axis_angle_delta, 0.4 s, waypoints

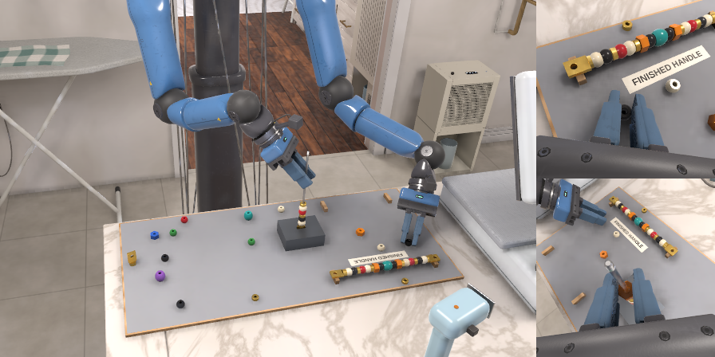R 510 97 192, 37 60 -71, 85 -53 0, 21. L 592 352 27, 58 -41 -71, -58 -82 0, 17. Base. Camera 1511 -282 921, -79 23 -57, 25 97 3

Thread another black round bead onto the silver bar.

right position: 0.0 -0.1 -4.9; gripper: 3.7
left position: -0.2 -0.4 1.5; rotation: -0.01 0.03 -1.00 0.5; gripper: 1.2
base: 0.0 0.0 0.0
